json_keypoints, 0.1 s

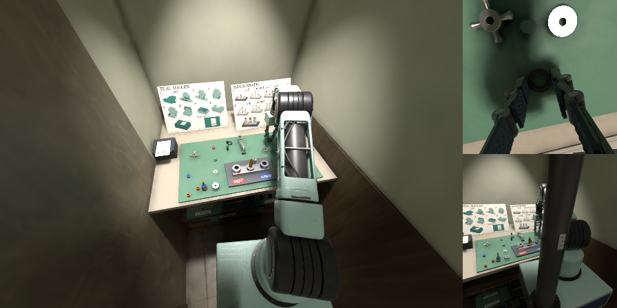R 682 -161 58, 1 0 -100, -12 99 -1, 32. Base. Camera -2 129 712, 66 -5 -75, -8 -100 0
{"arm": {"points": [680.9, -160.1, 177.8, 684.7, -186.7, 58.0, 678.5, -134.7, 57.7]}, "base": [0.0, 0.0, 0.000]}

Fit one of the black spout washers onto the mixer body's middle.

{"arm": {"points": [647.1, -135.5, 208.8, 649.6, -156.7, 88.9, 644.6, -115.2, 88.7]}, "base": [-0.1, 0.0, 0.000]}
